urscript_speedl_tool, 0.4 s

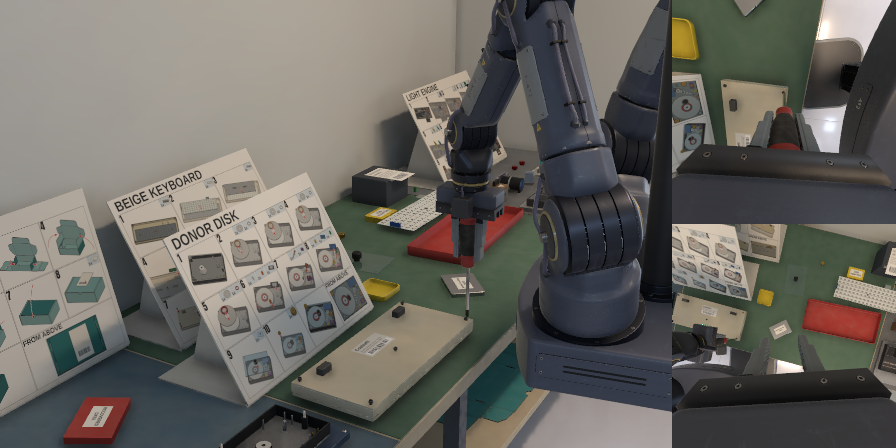R 287 291 1704, -38 92 10, 23 -1 97, 38. L 224 584 1458, 0 100 0, 85 0 -52, 29. Base. Camera 754, -1 34 94, 100 2 0

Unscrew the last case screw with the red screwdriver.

speedl(in_tool([0.000, 0.000, 0.000, 0.00, 0.00, 0.00]), a=5) # right
rq_move(166) # right
speedl(in_tool([0.001, -0.006, 0.001, -0.01, 0.00, 2.23]), a=5) # left
rq_move(254) # left
set_base([0.000, 0.000, 0.000])
